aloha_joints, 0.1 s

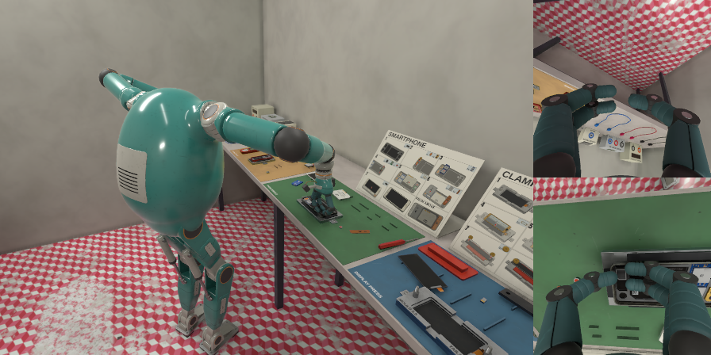R joints -42 83 27 118 77 -71 -46, 203 -537 22, -4 -6 -100, 50 86 -7, 9, tips 0 -15 130, 12 12 131, -12 12 130. L joints 39 109 -46 130 -100 44 141, 387 383 116, 37 -9 -92, -5 99 -12, 14, tips 0 16 129, 12 -15 131, -12 -15 131. Torso joints 471. Base. Camera -706 -959 626, 73 54 -42, 59 -81 -2
[0.673, 1.900, -0.798, 2.264, -1.751, 0.774, 2.453, 0.11, 0.000, 0.016, 0.129, 0.012, -0.015, 0.131, -0.012, -0.015, 0.131, -0.738, 1.445, 0.470, 2.060, 1.344, -1.248, -0.795, 0.07, 0.000, -0.015, 0.130, 0.012, 0.012, 0.131, -0.012, 0.012, 0.130, 0.471, 0.000, 0.000, 0.000]

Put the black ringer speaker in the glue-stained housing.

[0.673, 1.900, -0.798, 2.264, -1.751, 0.774, 2.453, 0.11, 0.000, 0.016, 0.129, 0.012, -0.014, 0.131, -0.012, -0.014, 0.131, -0.738, 1.445, 0.469, 2.060, 1.344, -1.248, -0.794, 0.05, 0.000, -0.013, 0.129, 0.012, 0.011, 0.130, -0.012, 0.011, 0.130, 0.471, 0.000, 0.000, 0.000]
